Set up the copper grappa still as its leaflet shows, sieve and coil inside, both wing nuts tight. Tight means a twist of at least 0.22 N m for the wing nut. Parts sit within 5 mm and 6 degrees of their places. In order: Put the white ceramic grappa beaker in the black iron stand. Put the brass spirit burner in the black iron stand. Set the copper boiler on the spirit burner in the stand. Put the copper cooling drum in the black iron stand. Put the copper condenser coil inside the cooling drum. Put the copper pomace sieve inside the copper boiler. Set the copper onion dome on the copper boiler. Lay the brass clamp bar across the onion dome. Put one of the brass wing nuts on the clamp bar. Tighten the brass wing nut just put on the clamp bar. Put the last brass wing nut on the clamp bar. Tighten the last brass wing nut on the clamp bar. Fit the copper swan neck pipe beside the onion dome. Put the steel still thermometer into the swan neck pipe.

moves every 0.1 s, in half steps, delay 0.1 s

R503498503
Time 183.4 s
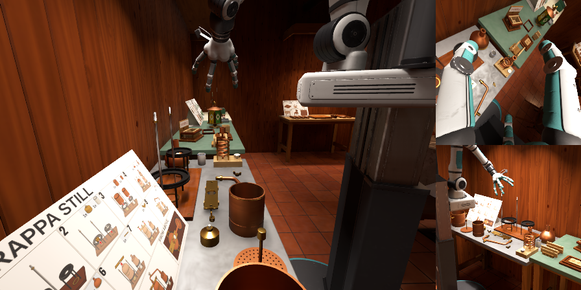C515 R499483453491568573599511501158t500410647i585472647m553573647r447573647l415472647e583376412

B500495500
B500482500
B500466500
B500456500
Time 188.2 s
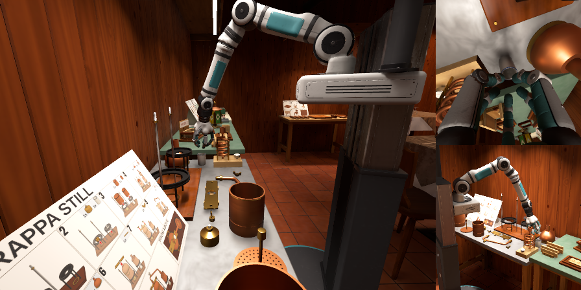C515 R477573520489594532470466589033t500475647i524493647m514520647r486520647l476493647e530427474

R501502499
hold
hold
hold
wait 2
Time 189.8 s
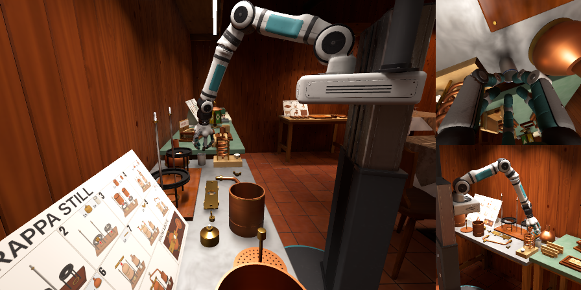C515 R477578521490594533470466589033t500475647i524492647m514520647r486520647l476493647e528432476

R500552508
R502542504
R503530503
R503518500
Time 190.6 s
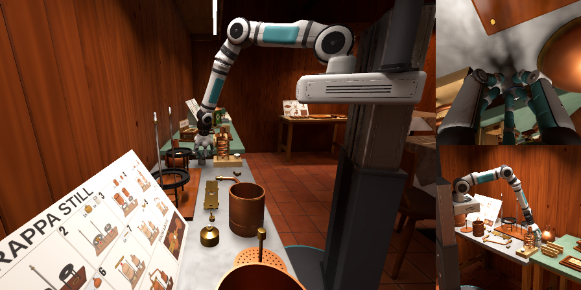C515 R476590523489594533470465589032t500475647i524492647m512520646r488520646l476493647e526442478

Rm504501501r495500501
Rm505501501r495501501
Rr494501501
Rm506502502
Rt500502500i498500500m504500502r496500502l502500500
Rt500505500i495502500m500497501r499497501l505501500
Rt500505500i494502500r500497501l506502500
Rt500506500i494502500m499496501r501496501l506502500
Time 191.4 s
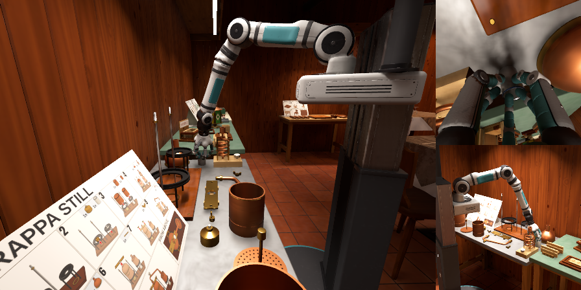C515 R476590523489594533470465589027t500479647i520494647m511518646r488519646l480493647e526442478

Rt500506499i494502499m499496500r501496500l506502499
Rt500505500i499500499m498495500r501495500l501500499
Rt500505500m498495500r502495500
Rt500504500m498495500r502495500
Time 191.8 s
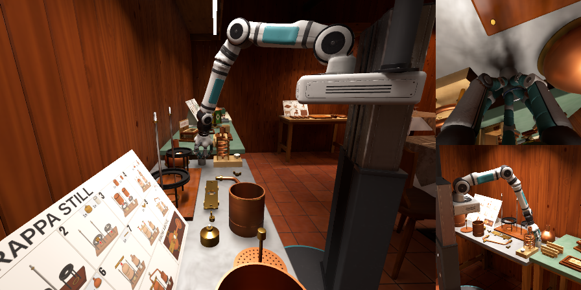C515 R476590523489594533470466589016t500485647i518494647m509514647r491514647l482494647e526442478

Rt500505500m497495500r502495500l499500500
Rt500505500m497495500r503495500
Rt500505500m497495500r503495500
Rt500500499m496494499r503495499
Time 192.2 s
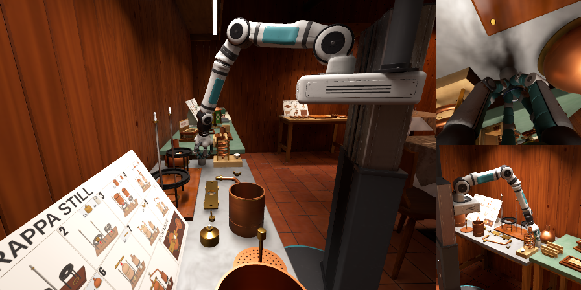C515 R476590523489594533470466589007t500490648i518494646m507510648r493510648l482494647e526442478

Rt500499499m495493501r505493501
Rt500501499r505493501
Rt500507498i495502498m495494494r505494495l505502498
Rt500510495i491503495m492490489r508491489l509504495
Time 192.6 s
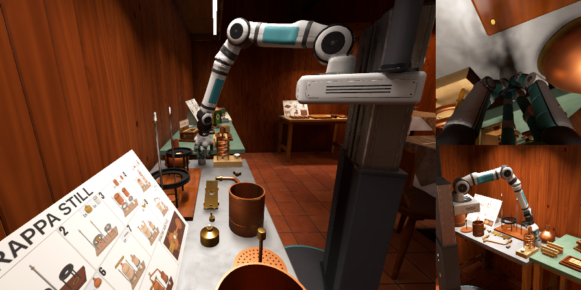C515 R476590523489594533470466589003t500489647i518494646m506506651r494507651l482494647e526442478

Rt500512494i488504494m490489487r509489487l512504494
Ri490503495r509490490
Ri492503496m491489491l507503496
hold
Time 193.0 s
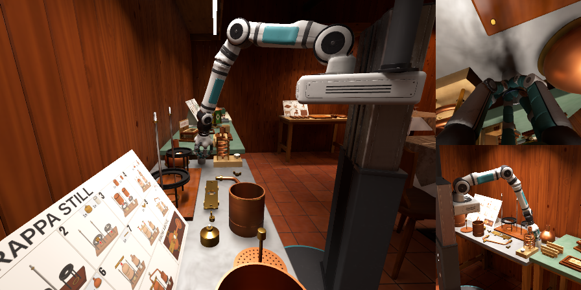C515 R476591523489594533470466589001t500492646i514495645m505507647r494508647l487495644e526442478

Rr508489491
R503496500
R503482500499498501500
R504468498496494504500
R504468498490492508500
R506476497486490509500
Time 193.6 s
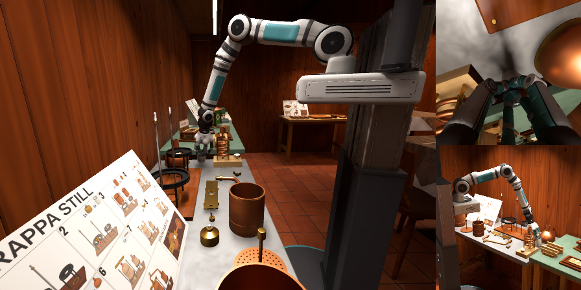C515 R476586522486595529468468589002t500492646i514495645m505507647r494508647l487495644e528437479

R504484496486490509500t500509495l505503497
R505488494490490508500
R504488493495492506500
R504490493495494506500
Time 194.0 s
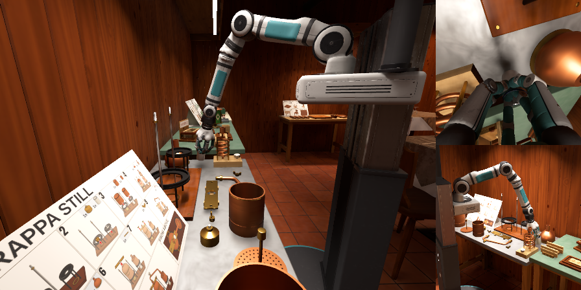C515 R477583521478595520463473589001t500492646i514495645m505507647r494508647l487495644e531433481

R504492493496494504500
R507490490499492504500
R511486470505482507500
R517482448513472509500
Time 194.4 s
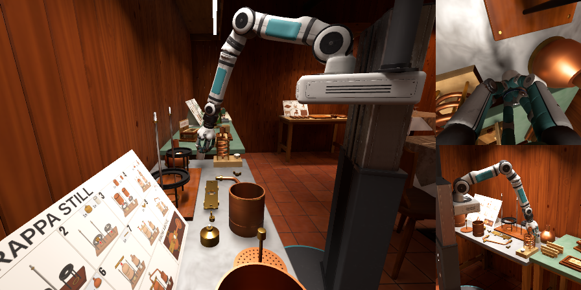C515 R478581517473595518457471586001t500492646i514495645m505507647r494508647l487495644e533430481

R520484442517470508500
R516490450520474505500
R515496454519476503500
R518496451519474506500
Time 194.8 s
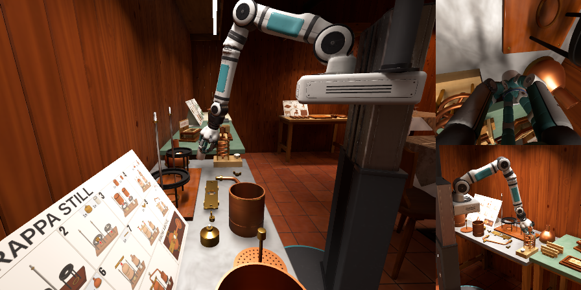C515 R481579506464590525442458570001t500492646i514495645m505507647r494508647l487495644e531425475

R520494445519470509500
R521494441517464511500
R521496441513462512500t501510494i493501496l504503497
R520496440512462514500
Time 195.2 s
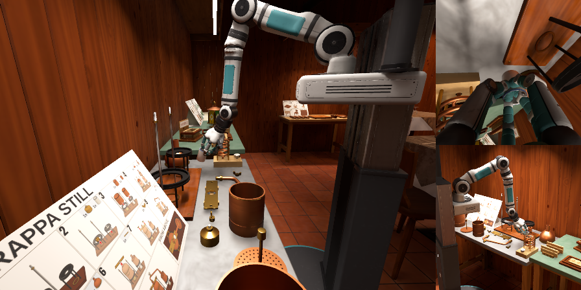C515 R485578493451584525431445547001t500492646i514495645m505507647r494508647l487495644e530425471

R521494438512462516500
R521496433512462516500
R515502433511462515500
R495512446508468515500
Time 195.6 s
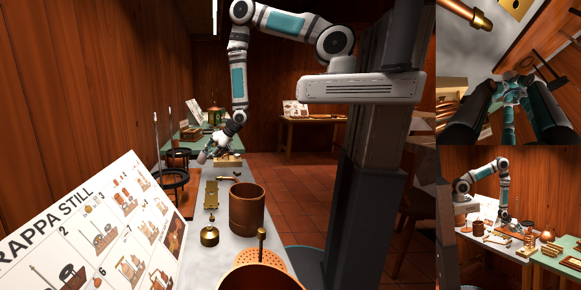C515 R488577478436575516428434520001t500492646i513495644m505507647r494508647l486495644e527428469

R479520467505478513500
R475520486503488508500
R480514498502494504500t501510494i494502497l504503499
R489506503500498500500
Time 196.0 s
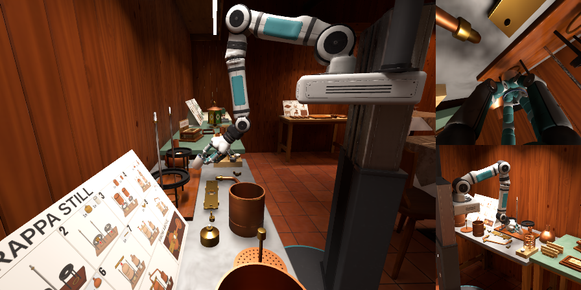C515 R483581474430571511430429510001t500492646i513495644m505507647r494508647l486495644e524435468

R496500504
hold
R501498501
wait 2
R494504503
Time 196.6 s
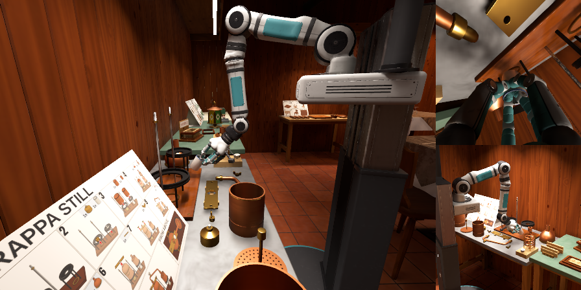C515 R482582474430571511430430510001t500492646i513495644m505507647r494508647l486495645e524435468

R485510505
R478516507
R475522510
R478522510t501511493
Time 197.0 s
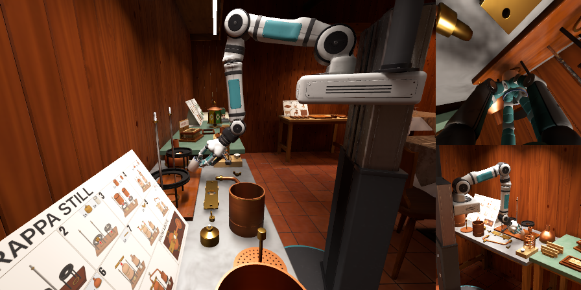C515 R477586475430571511430430510001t500492646i513495644m505507647r494508647l486495645e522439468

R486520506
R494512503
R500506500
hold
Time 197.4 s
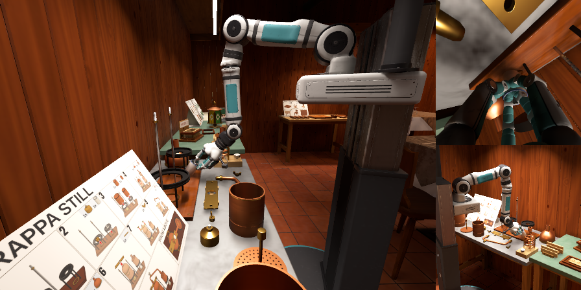C515 R474589476430571511430430510001t500493646i513495644m505507647r494508647l486495645e521443468

hold
hold
R501500501t500505497i497501499m496494496r504494496l502501499
Rt500501500i499500500m500499500r500499500l501500500
Rt500499500i501500500m500501500r500501500l499500500
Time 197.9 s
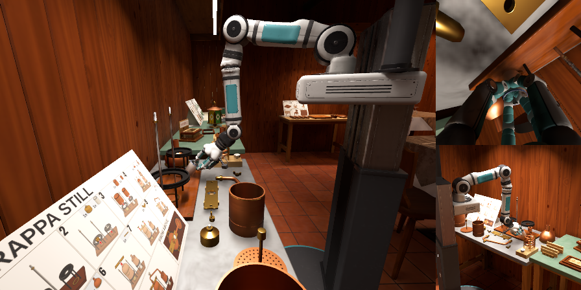C515 R474589476430571511430429510002t500492646i514495645m505508648r494509647l486495645e521443468

Rr499500500
Rt500499499i501500499m501500499r499500499l498500499
Rt500499500i501499500m501500499r499500499l498499500
Rt500494500i505498500m503503499r497503499l495498500
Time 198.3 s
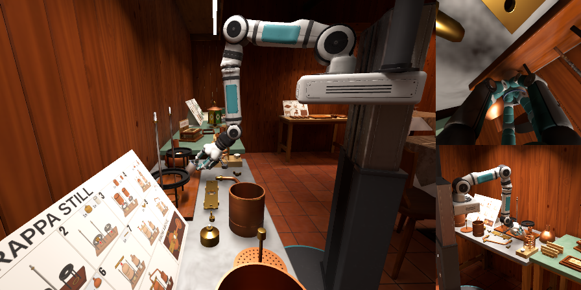C515 R474589476430571511430429510005t500491646i515495644m505509648r493510648l485495645e521443468

Rt500488500i510497501m507508499r494507499l491497501
Rt500489500i510497501r493509499l491498501
Ri507498502m509507500r492508500l494499502
Ri503499501m509506501r491506501l498500501
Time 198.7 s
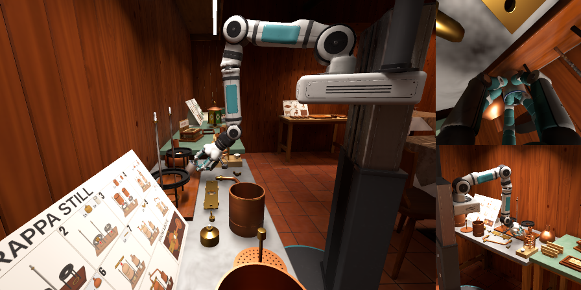C515 R474589476430571511430429510020t500480646i524492645m507515645r492516645l477492646e521443468

Rt500499501i500500501m509504502l501500501
Ri498501500m509503502r491503502
Rm509502502r491502503l503501500
Ri497501501m510502503
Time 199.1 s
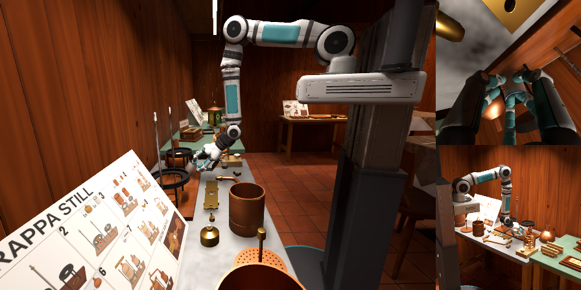C515 R474589476430571511430429510027t500478647i524492646m509519645r490520644l477493647e521443468

Ri497501501r490501504l503501500
Ri497501500m511501503r490500504
R500494500m511500503l501500500
R496488502m512500503r489499503
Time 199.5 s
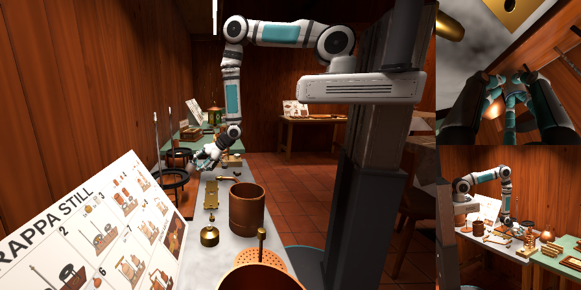C515 R474589476430571511430429510029t500478647i521493647m510520646r490520646l480493647e521443468

R492482500m512499503r489498503
R492480500m511498502r489498502
R500480500500500503500r490498502
R515482498502500510500m509499501r490499501
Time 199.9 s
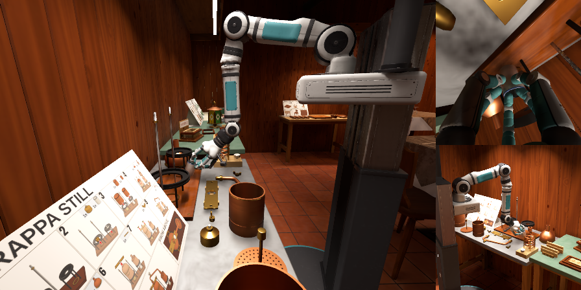C515 R473585476430570511430429510030t500478647i521493646m516518647r485518648l480493647e522439468

R527490497502500515500m505499501r493499501
R528498499502500515500m495500499r504500499
R523500499502500513500m492500499r508501498
R513500498m493500499r508501498
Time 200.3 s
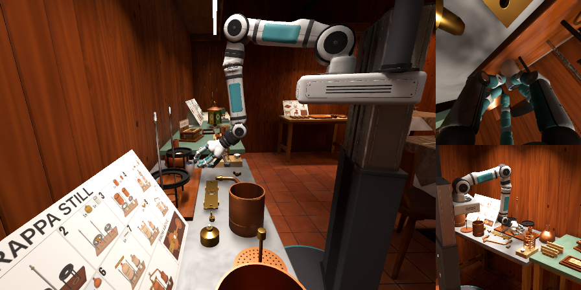C515 R478584476423563512438422509031t500478647i521493646m517518648r483517648l480493647e522443470

R504498498500500503500m496500499
hold
hold
hold
R499510499500502503500t500504500i497501500m498497500r502497500l503501500
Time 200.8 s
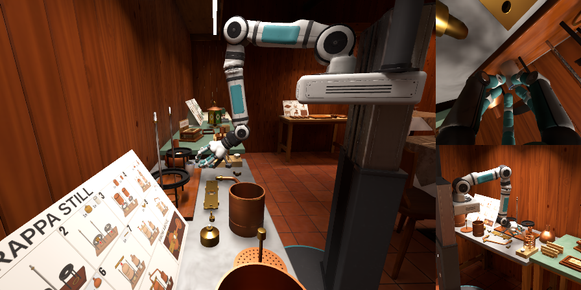C515 R478584475422562512439421509028t500478647i521493646m513518647r487518647l480493647e522443470

R494522497500506503500t500506500i496502500m497496500r503496500l505502500
R494528495500508503500t500506500i496502500m497496500r503496500
R494526495500508503500t500506500i495502500m497496500r503496500l505502500
R494526495500508503500t500506500i495501500m497496500r503496500l505502500
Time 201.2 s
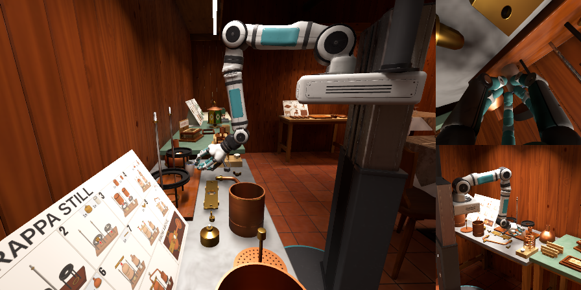C515 R477589475422560515441420512018t500484647i517495647m510514647r489515647l484495647e519450467

R493526496500506503500i495501500m497496500r503496500l505502500
R493524496501506501500i495501500m497496500r503495500l505501500
R489518498501506501500t500503498i496501498m497496498r503497498l504501498
R486510501t500507496i492503495m495493495r505493495l509503495
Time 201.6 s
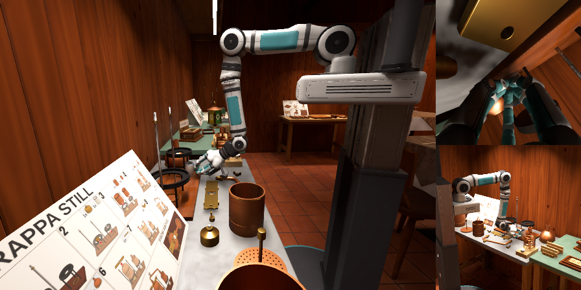C515 R474595474422559520443419514008t500489647i512496647m507510647r492510647l488496648e517457463

R482502505t500501499i497501499m499498499r502498499l502501499
R482498508l501500500
R482496508
R482498505t500501500m499499500
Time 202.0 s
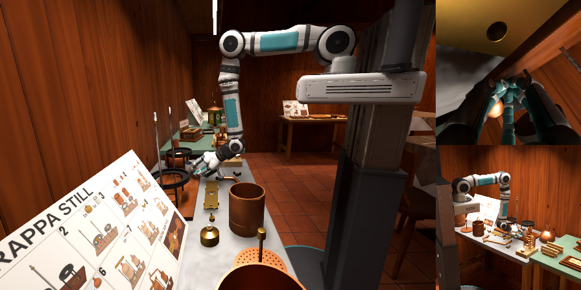C515 R470596475422559520443419514007t500489647i512496647m507509647r493510647l488497647e517457463

R480498507
R482498508
R482498508i498501499
R480498507
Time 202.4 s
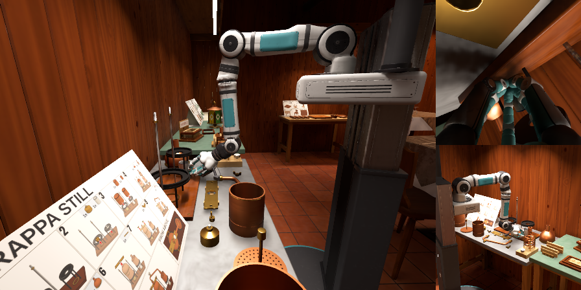C515 R466596476422559520443419514007t500489647i512496647m507509647r493510647l488496647e517457463

R483498506
R489498503
R494498503
R499498501
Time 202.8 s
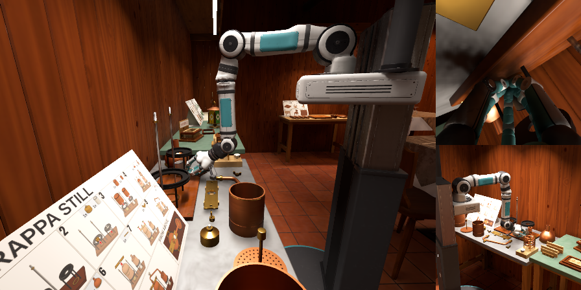C515 R462596477422559520443419514007t500489647i512496647m507509647r493510647l488496647e517457462

hold
hold
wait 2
R527490495t500497499i501500499m501502499r499501499l498499499
R556480483t500494499i505498499m503505499r497504499l495498499
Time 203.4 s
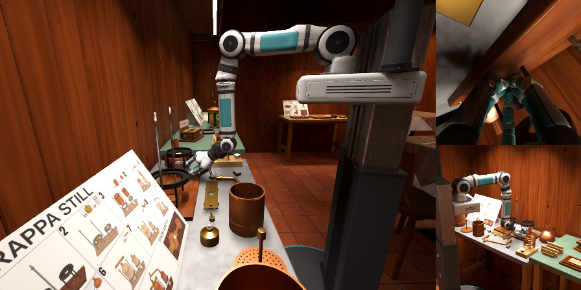C515 R462595477422559520443419514007t500489647i512496647m507509647r493510647l488496647e517456463

R572470463501494493500t500491499i507498499m505507499r495506499l493498499
R574466440505484483500t500493500i506498500l494498500
R556466418506476476500
R535468405504470471500r499502501
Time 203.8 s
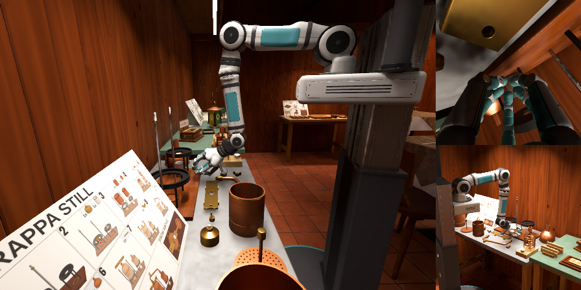C515 R477589466426565516435424508022t500480646i518494646m511515646r489515646l482494646e517445457

R522470398506466467500
R517470399507464469500
R514470399509460470500
R514472399510458468500
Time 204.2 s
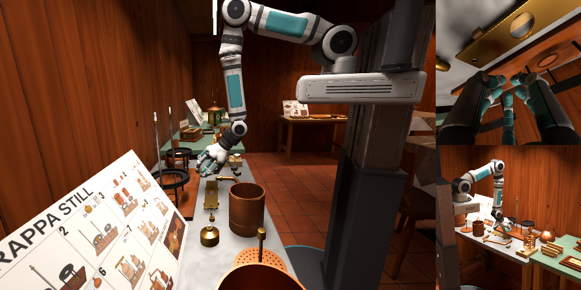C515 R482583444441580502420442485025t500480646i519494647m512516646r488516647l481494647e520429440

R514472399510458468500
R512472398511456470500
R512470395513454474500
R513470390512452478500
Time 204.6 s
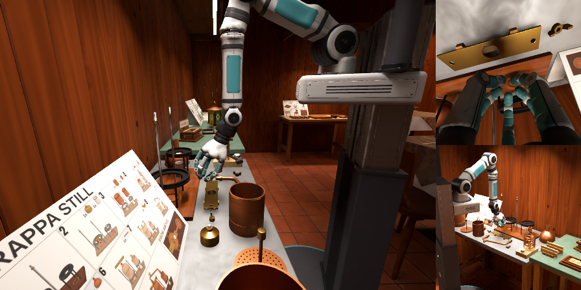C515 R486578421461592494419463454025t500480646i519494647m512517646r488516647l481494647e526418424

R513470388511452483500
R513470388512452484500
R515472386512454481500
R515476386512458475500
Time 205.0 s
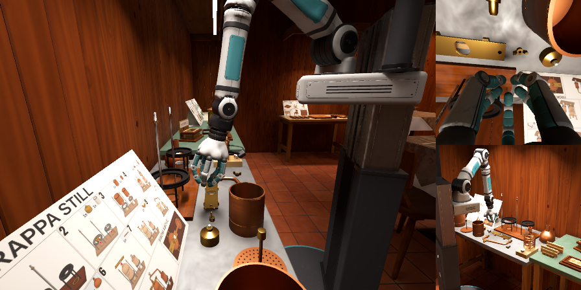C515 R489572396477597492437479425025t500480646i519494647m512517646r488516647l481494647e533413410

R514484383514462472500
R515496386514466472500
R511516423509476481500
R505528464504486490500
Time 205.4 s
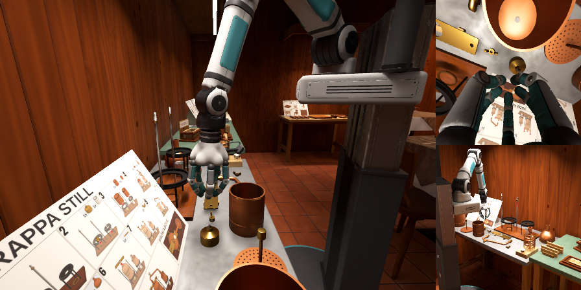C515 R492570372497600499458498409025t500480646i519494647m512517646r488516647l481494647e536419396

R504522490
R503510500
hold
hold
